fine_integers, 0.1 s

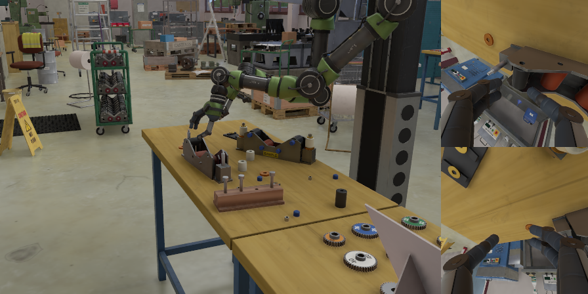R 481 -370 149, 44 -26 -86, 34 94 -11, 50, tips 0 -34 146, 12 33 147, -12 32 146. L 639 -197 127, 45 -41 -79, -9 86 -50, 41, tips 0 30 145, 12 -29 147, -12 -29 146. Base. Camera 1155 1409 595, -34 -89 -30, -93 36 0
48129,-37040,14933,4120,25969,-2662,4990,0,-3448,14589,1152,3271,14656,-1151,3232,14642,63870,-19685,12681,-2878,26144,-6740,4122,0,2957,14507,1152,-2880,14668,-1151,-2870,14649,0,0,0

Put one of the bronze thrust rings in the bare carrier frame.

48153,-37066,14934,4120,25969,-2663,4994,0,-3457,14584,1151,3318,14660,-1151,3261,14645,65339,-17637,12990,-3385,25957,-6670,4087,0,2964,14503,1152,-2896,14664,-1151,-2881,14643,-3,-9,1
